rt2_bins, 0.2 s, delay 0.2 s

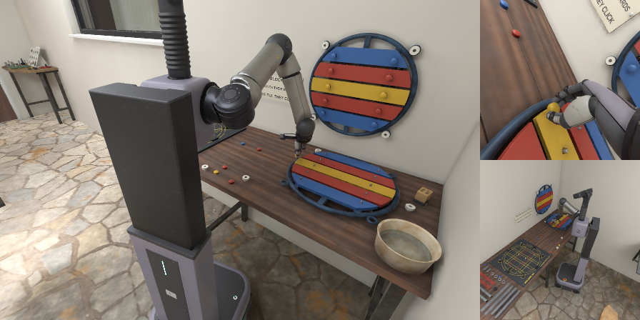R 443 -296 70, 0 0 -100, 99 16 0, 15, tips 13 25 104, 20 52 106, 5 53 105, -8 35 48. Base. Camera -509 -429 594, 79 35 -51, 40 -92 0

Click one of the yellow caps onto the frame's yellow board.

0 125 119 125 128 128 125 254 128 128 128 128 128 128 128 128 128 128 128 128 128 128 128
